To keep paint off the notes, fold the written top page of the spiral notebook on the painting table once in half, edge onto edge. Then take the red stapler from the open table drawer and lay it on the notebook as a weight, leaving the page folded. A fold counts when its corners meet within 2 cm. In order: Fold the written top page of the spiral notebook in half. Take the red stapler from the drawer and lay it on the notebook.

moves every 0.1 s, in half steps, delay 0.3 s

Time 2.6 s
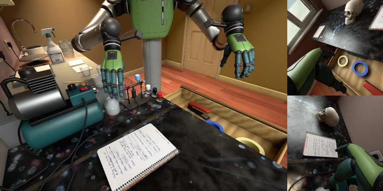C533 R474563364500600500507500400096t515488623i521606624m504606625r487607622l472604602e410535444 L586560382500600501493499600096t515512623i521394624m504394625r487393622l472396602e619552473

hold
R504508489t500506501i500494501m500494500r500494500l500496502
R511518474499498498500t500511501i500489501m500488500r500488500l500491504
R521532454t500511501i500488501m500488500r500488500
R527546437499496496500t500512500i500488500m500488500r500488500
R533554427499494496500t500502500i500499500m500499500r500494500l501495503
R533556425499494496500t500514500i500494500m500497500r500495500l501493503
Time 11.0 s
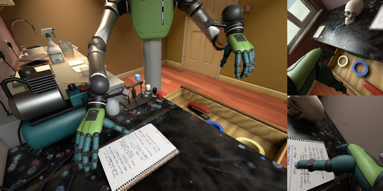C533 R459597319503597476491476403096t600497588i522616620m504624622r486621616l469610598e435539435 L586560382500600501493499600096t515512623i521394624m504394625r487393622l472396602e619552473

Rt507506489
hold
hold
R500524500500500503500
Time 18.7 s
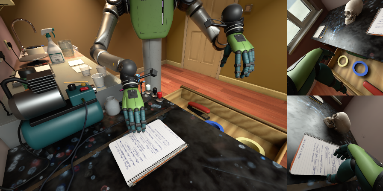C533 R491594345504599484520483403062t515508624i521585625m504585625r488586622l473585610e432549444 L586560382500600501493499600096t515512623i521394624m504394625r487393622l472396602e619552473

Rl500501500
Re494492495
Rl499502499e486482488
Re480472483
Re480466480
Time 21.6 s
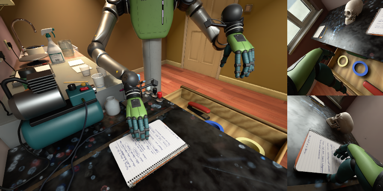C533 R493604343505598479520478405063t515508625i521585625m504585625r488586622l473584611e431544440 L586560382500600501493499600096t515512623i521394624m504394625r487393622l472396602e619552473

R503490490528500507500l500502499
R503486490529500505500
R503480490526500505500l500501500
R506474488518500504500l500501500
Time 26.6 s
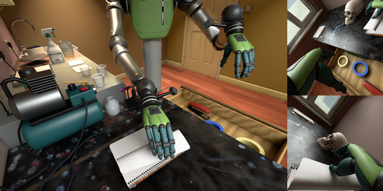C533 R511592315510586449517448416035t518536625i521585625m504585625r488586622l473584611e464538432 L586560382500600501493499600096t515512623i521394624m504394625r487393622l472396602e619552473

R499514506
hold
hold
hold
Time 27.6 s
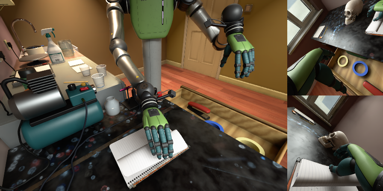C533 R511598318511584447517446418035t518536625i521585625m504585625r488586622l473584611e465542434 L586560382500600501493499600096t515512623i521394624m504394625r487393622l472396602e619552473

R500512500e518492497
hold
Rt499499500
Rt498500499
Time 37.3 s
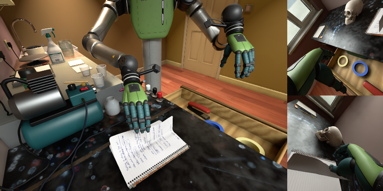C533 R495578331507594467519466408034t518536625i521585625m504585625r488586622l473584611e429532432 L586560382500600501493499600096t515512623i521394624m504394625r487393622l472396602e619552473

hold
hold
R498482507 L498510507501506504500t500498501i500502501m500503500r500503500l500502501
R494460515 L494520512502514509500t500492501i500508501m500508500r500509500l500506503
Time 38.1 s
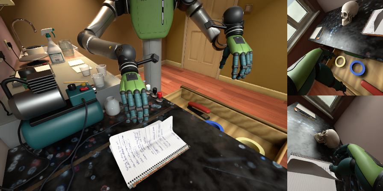C533 R493568334507594467519466408034t518536625i521585625m504585625r488586622l473584611e423528432 L585564384495600502503498600087t515504624i521403626m504402625r487402622l472401605e620553477

R454438552e438470521 L488544524503530518500t500496500i500502500r500502500
R449440556503506500500e436472528 L487546525504532519500m500505500r500503500
R443444558503506500500 L488544524504532519500i500502499m500504500
R445446559503506500500 L490544523503530518500t500489500i500504500m500503500
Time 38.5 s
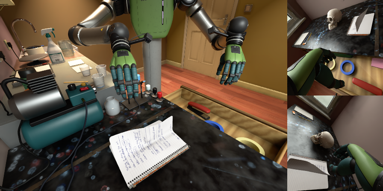C533 R485552344506595468517468407034t518536625i521585625m504585625r488586622l473584611e411522436 L582573390483598508527497596069t515493625i521410626m504408625r488410622l473408608e622555485

R442448559503506500500 L488544524503530518500t501475497i500512500m500506499
R442452559504506499500 L487544525503530518500t500502500i500499500m500501500
R436462558504504499500 L488546524503532518500i500497500
R432472559503504500500 L488546524503532518500
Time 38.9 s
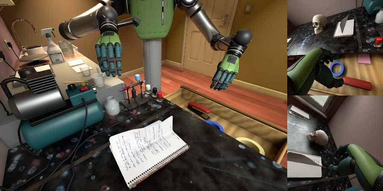C533 R473540357504595469513469406034t518536625i521585625m504585625r488586622l473584611e398516444 L579583396472595516549500587054t515483624i521415626m504413625r488411622l473409609e622556488

R426480561503504500500e438466570 L487552522503530518500m500499500
R426486558503504500500e441462575 L487558522502528516500i500499500
R428488554 L488566521502522513500
R436492551503502500500 L489572518503518510500
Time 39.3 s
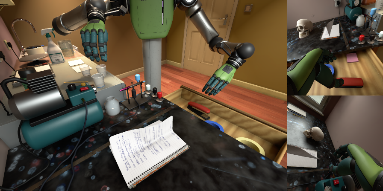C533 R458533370503596471509471405034t518536625i521585625m504585625r488586622l473584611e385510457 L576593401464590525568506573066t515494625i521413626m504412625r488411622l473409609e619558488

R447494543 L489566516502514506500
R462496529 L494548509501508504500
R479496516500502500500 L498526504
L500510503500502500500
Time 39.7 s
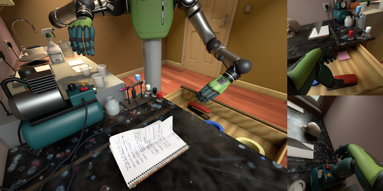C533 R444531381503596472508472404034t518536625i521585625m504585625r488586622l473584611e375503472 L573607406461586532577511563067t515494624i521412626m504412625r488411622l473409609e614561486

hold
hold
L500510500
L500522500500502500500
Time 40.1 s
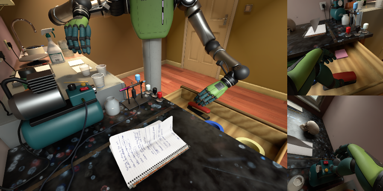C533 R442531383502596472507472404034t518536625i521585625m504585625r488586622l473584611e374501476 L573611407460586533578512562067t515494624i521412626m504412625r488411622l473409609e613562485

L498536501500504500500
L498544501500506500500
L498550501
L498550501499504498500
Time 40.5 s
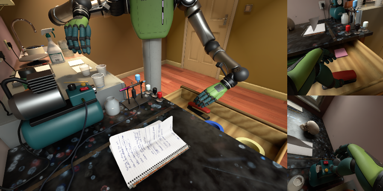C533 R442531383502596472507472404034t518536625i521585625m504585625r488586622l473584611e374501476 L573615407461586534579512560067t515494624i521412626m504412625r488411622l473409609e612562484

L498540501499504498500
L501526502500504500500
L500512500
L500504500
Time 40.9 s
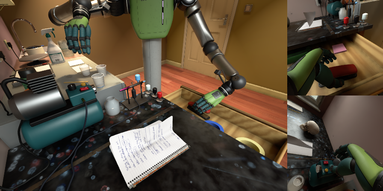C533 R442531383502596472507472404034t518536625i521585625m504585625r488586622l473584611e374501476 L572625407462586535581512558067t515494624i521412626m504412625r488411622l473409609e608563481

L500500500
hold
hold
hold
Lt500495500i500504500m500505500r500505500l500506501
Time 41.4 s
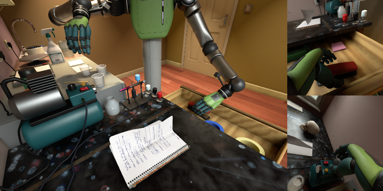C533 R442531383502596472507472404034t518536625i521585625m504585625r488586622l473584611e374501476 L572627407462586535581512557067t515494624i521412626m504412625r488411622l473409609e607563480

hold
Li500504500m500505500r500505500l500505500
Lt500496500i500504500m500505500r500505500l500503500
Lt500496500i500504500m500505500r500505500l500503500
Lt500496500i500505500m500505500r500505500l500504500
Lt500496500i500505500m500505500r500505500
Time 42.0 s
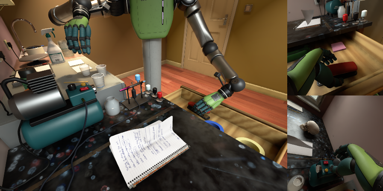C533 R442531383502596472507472404034t518536625i521585625m504585625r488586622l473584611e374501476 L572627407462586535581512557058t515489625i521416626m504417625r488417622l473416609e607563480

Lt500496500i500505500m500505500r500505500l500503500
Lt500496500i500506500m500505500r500505500l500503500
Lt500496500i500506500m500505500r500505500l500504500
Lt500496500i500506500m500505500r500505500
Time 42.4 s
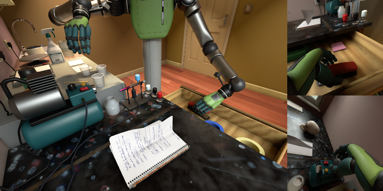C533 R442531383502596472507472404034t518536625i521585625m504585625r488586622l473584611e374501476 L572627407462586535581512557046t515484625i521422626m504424625r488423622l473421609e607563480

Lt500496500i500506500m500505500r500505500l500504500
Lt499500500i500506500m500505500r500505500l500504500
Lt500501500i500506500m500505500r500505500l500504500
Li500506500m500505500r500505500l500504500
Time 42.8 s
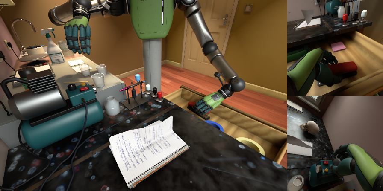C533 R442531383502596472507472404034t518536625i521585625m504585625r488586622l473584611e374501476 L572627407462586535581512557036t515481625i521430626m504430625r488430622l473425609e607563480

Li500501500m500505500r500505500l500505500
Li500500499m500505500r500505500l500505500
Lm500505500r500505500l500505500
Lt500496499i500504499m500501499r500505500l500507500
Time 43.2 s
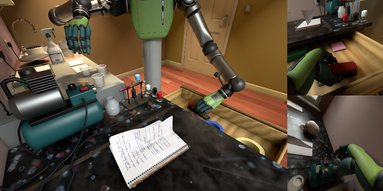C533 R442531383502596472507472404034t518536625i521585625m504585625r488586622l473584611e374501476 L572627407462586535581512557031t515482625i521434626m504437625r488436622l473430609e607563480

Lt500490499i500507499m500501499l500507500
Lt501484497i500509498m500502498
Lt501483496i499510497m500504498
Lt501482496i499512497m500505498r500503499l500502499
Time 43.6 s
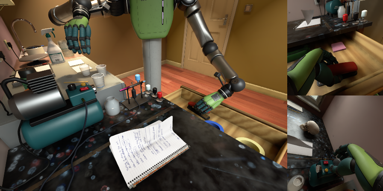C533 R442531383502596472507472404034t518536625i521585625m504585625r488586622l473584611e374501476 L572627407462586535581512557028t515480624i521435626m504440625r488442622l472439610e607563480

hold
Li500513497r500503499
Lt501483496i500513496
Lt501482496
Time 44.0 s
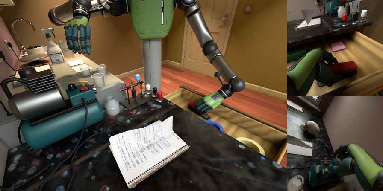C533 R442531383502596472507472404034t518536625i521585625m504585625r488586622l473584611e374501476 L572627408462586535581512557025t515478624i521435626m504441625r487443622l472441609e607563480

hold
Lt501481496i499513496
hold
Lt501480496i499514496
Lt501480495r501503499
Lt501479495
Li500515495
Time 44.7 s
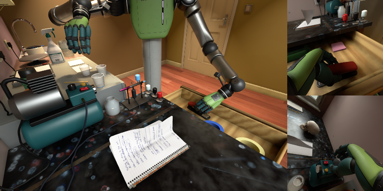C533 R442531383502596472507472404034t518536625i521585625m504585625r488586622l473584611e374501476 L572627407462586535581512557025t515478624i521436626m504441625r487444622l472442609e607563480

hold
Lt501479495m500505499
Lt501478494
hold
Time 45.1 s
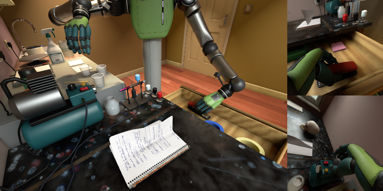C533 R442531383502596472507472404034t518536625i521585625m504585625r488586622l473584611e374501476 L572627407462586535581512557025t515478624i521435626m504441625r488444622l472442609e607563480

hold
hold
L500482500
L500460500
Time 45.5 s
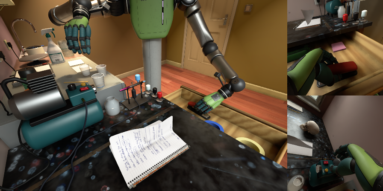C533 R442531383502596472507472404034t518536625i521585625m504585625r488586622l473584611e374501476 L572627407462586535581512557024t516477624i521435626m504442625r488444622l472442609e607563480

L502434499t500479495i499516495m501504498
L500418500
L501410502
L500412500
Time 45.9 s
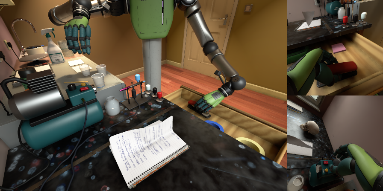C533 R442531383502596472507472404034t518536625i521585625m504585625r488586622l473584611e374501476 L572621407462586535581512557024t516477624i521435626m504442625r488444622l472442609e610562482

L500410500
L500416500
L500434500
L500452500
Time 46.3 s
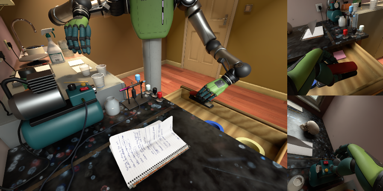C533 R442531383502596472507472404034t518536625i521585625m504585625r488586622l473584611e374501476 L573602407463586535581512557024t515478624i521435626m504442625r488444622l472442609e616560485

L498474501
hold
hold
hold
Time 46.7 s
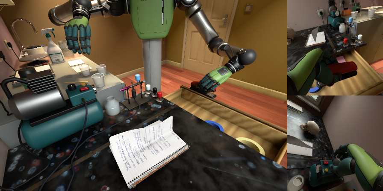C533 R442531383502596472507472404034t518536625i521585625m504585625r488586622l473584611e374501476 L572590407463586535581512557024t515478624i521435626m504442625r488444622l472442609e618558484

L490494490500494500500
L480488480500484500500
L465480471500474500500i499517494r500503499l501499500
L458476464498468501500
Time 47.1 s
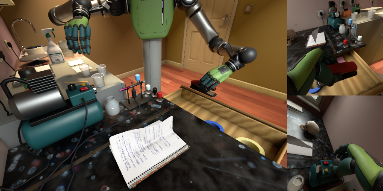C533 R442531383502596472507472404034t518536625i521585625m504585625r488586622l473584611e374501476 L572589407462586535580512558024t515478624i521435626m504442625r488444622l472442609e618558484

L451472459498466501500
L451474459498466501500
L451474459498464501500
L453474461500464500500
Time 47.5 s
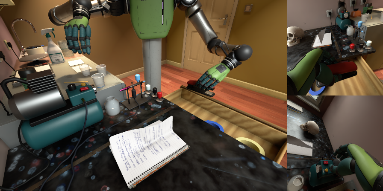C533 R442531383502596472507472404034t518536625i521585625m504585625r488586622l473584611e374502476 L564585400456586527568513572024t515478624i521435626m504442625r488444622l473441609e615560484

L451472462500464500500
L451474462498466501500
L453478461497466500500
L450482460497466500500
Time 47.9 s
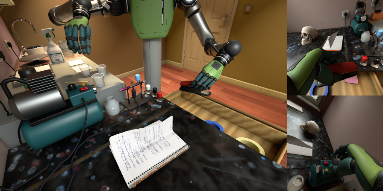C533 R442531383502596472507472404034t518536625i521585625m504585625r488586622l473584611e374502476 L553580391451586514547513587024t515478624i521436626m504442625r488444622l473441609e609563483

L448490461498464501500
L449498466498464501500
L451502465498464501500
L452504466500466500500e434514489
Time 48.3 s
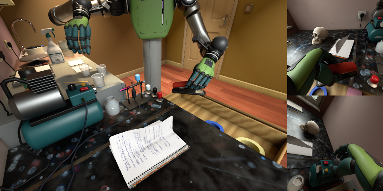C533 R442531383502596472507472404034t518536625i521585625m504585625r488586622l473584611e374502476 L543575381449586499523514596024t515478624i521436626m504442625r488444622l473441609e598567480

L449504466500466500500e450506483
L448504464500464500500e461498475
L451504465498464501500e463494471
L449504463498466501500e460492467
